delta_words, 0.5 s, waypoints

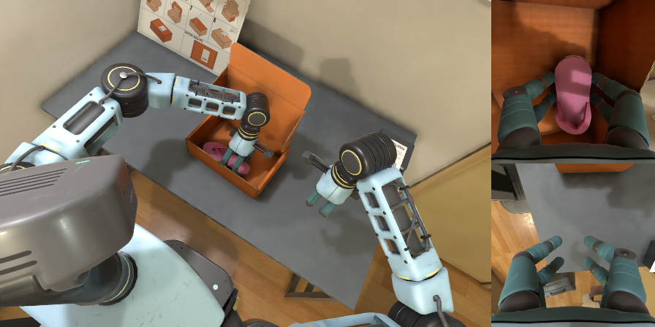R 246 603 212, 0 100 0, 59 0 81, 30, tips 19 -23 131, 19 23 131, -19 23 131, -19 -23 131. L 53 765 374, -15 97 -21, -57 -26 -78, 47, tips 19 32 131, 19 -32 131, -19 -35 131, -19 35 131. Base. Camera 1564, 9 90 44, 99 -11 0

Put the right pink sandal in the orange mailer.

R right 0 tipaway 0 open 1t500501500i500500500m500501500r500500500 L left 1 down 10 away 1 tipaway 0 open 9t500504500i500496500m500496500r500504500 B500500500
